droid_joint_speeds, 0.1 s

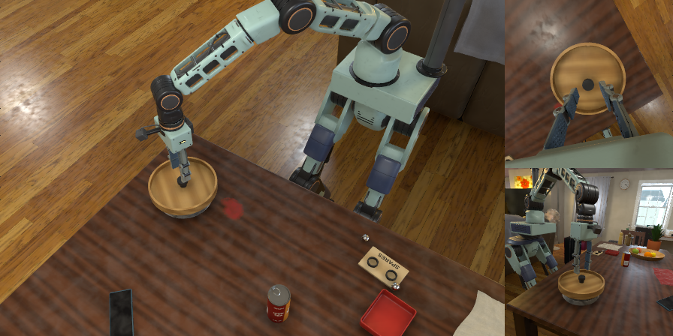R joints 23 58 -11 65 10 58 167, 591 -304 128, 0 -1 -100, -34 -94 1, 49. Torso joints 334. Camera 1171 373 1147, -52 -38 -76, -58 81 -1

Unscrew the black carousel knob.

[0.00, 0.10, 0.01, -0.02, 0.01, -0.08, 0.00, 0.64, -0.003]
